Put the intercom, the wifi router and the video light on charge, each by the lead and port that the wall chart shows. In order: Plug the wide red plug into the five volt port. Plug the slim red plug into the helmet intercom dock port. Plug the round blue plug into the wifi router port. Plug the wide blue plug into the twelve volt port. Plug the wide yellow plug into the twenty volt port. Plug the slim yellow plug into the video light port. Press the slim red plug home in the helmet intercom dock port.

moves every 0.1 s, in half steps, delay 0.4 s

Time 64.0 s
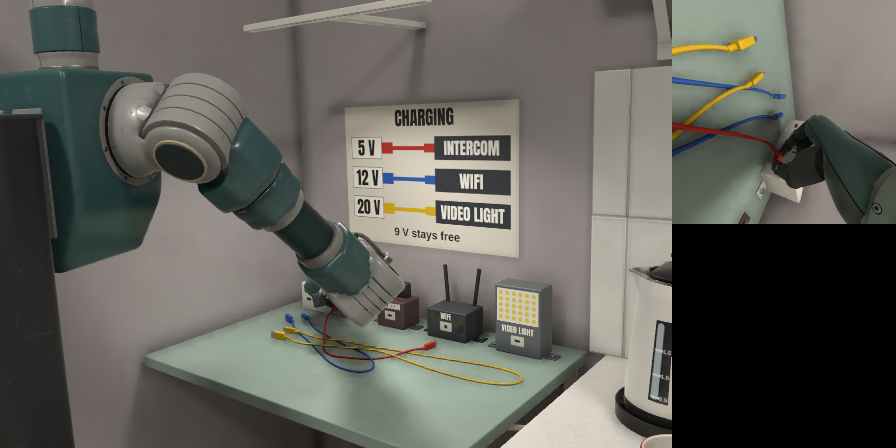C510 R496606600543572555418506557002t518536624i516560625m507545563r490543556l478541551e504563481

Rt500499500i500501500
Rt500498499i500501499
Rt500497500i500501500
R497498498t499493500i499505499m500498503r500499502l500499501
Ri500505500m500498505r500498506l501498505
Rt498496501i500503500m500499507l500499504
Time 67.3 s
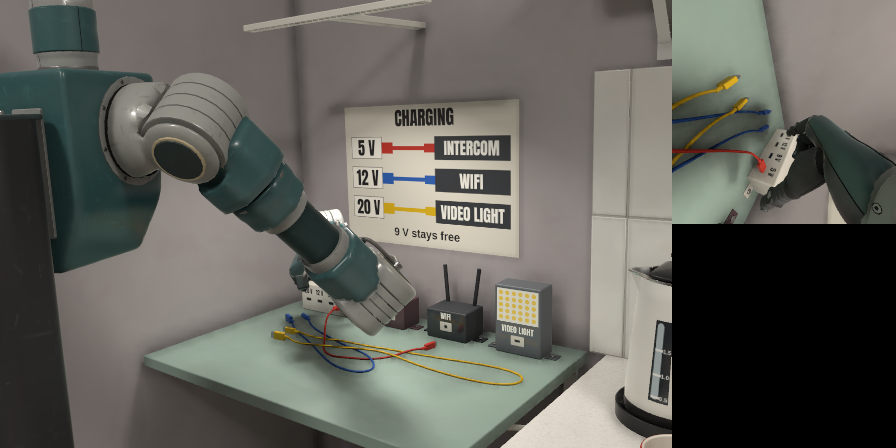C510 R489595592543572555418506557071t515489623i515605624m506544574r490541566l478540559e507565475

R581516425497516512500t500513501i500488500
R590518418496518511500i499489493
R593518416496518511500i500487485
R593518416497516512500t500501497i501489484
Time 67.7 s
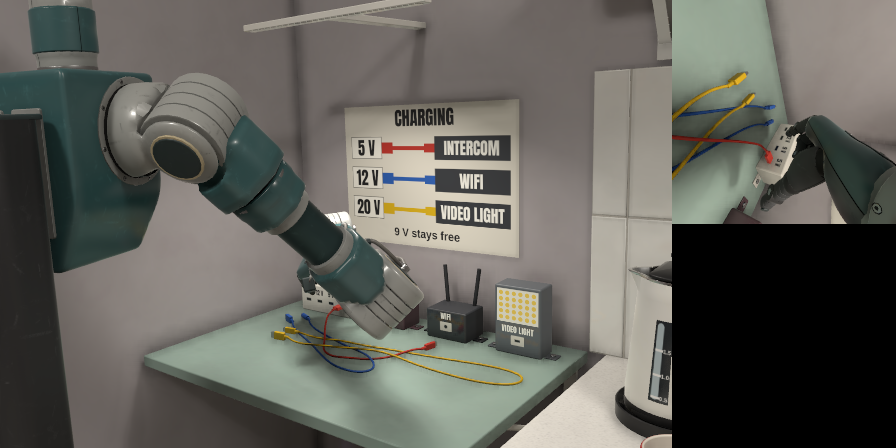C510 R495596587543573553420504560064t515492624i515599625m506544574r490541566l478540559e509565471

R590518418497516512500t501505493i502490490
R581516425496516511500t501510485i502490496
R573514434497514510500t501510484i501494499
R563512444498512508500t500509489i500495500
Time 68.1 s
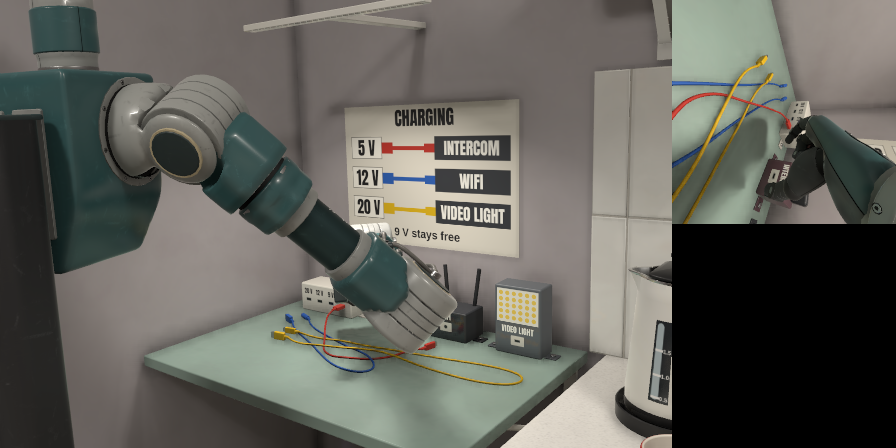C510 R514600570543578546427500569043t515504625i515581614m506544574r490541566l478540559e517564454

R552510451499510506500t501509495i500497500
R538508462497508505500t501508499i499500500
R529506471498506503500t500502499i501495499m500500499
R516502484t499498500i500499500m500500501
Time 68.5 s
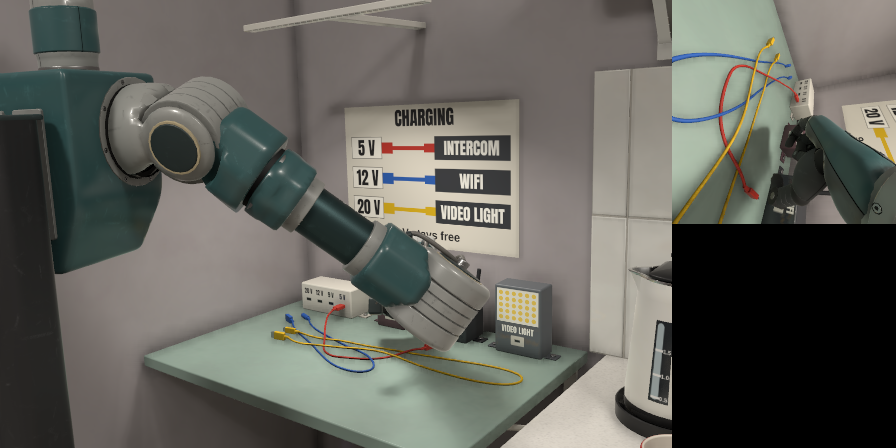C510 R530603555541582540435495575026t516516609i517570607m506544574r490541566l478540559e524558440

Rt500503500m500500501
hold
Rt500502500i500499500
R497498498t500505498i501494498m500500498r500500499l501500499
